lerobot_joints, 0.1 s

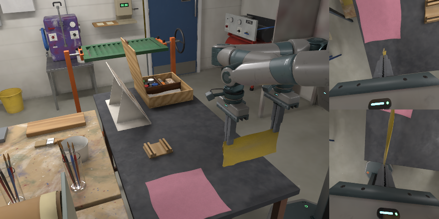R joints 91 12 -81 124 -85 98 -76, 406 20 209, 1 -1 -100, 15 -99 1, 2. L joints 115 17 -117 95 -67 70 -104, 611 51 209, 0 0 -100, 14 -99 0, 2. Torso joints 747. Base. Camera 997 815 791, -17 -87 -47, -98 21 -4
{"right_j1.pos": 90.5, "right_j2.pos": 12.3, "right_j3.pos": -80.5, "right_j4.pos": 124.3, "right_j5.pos": -84.5, "right_j6.pos": 98.1, "right_j7.pos": -76.1, "right_grip.pos": 2, "left_j1.pos": 114.7, "left_j2.pos": 16.9, "left_j3.pos": -117.4, "left_j4.pos": 94.8, "left_j5.pos": -66.9, "left_j6.pos": 69.7, "left_j7.pos": -103.7, "left_grip.pos": 2, "t1.pos": 747.3, "forward.pos": 0.0, "left.pos": 0.0, "turn_left.pos": 0.0}

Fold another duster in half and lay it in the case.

{"right_j1.pos": 90.6, "right_j2.pos": 12.4, "right_j3.pos": -80.5, "right_j4.pos": 124.5, "right_j5.pos": -84.4, "right_j6.pos": 98.2, "right_j7.pos": -76.0, "right_grip.pos": 0, "left_j1.pos": 114.7, "left_j2.pos": 16.9, "left_j3.pos": -117.4, "left_j4.pos": 94.8, "left_j5.pos": -67.0, "left_j6.pos": 69.7, "left_j7.pos": -103.7, "left_grip.pos": 0, "t1.pos": 747.3, "forward.pos": 0.0, "left.pos": 0.1, "turn_left.pos": 0.0}
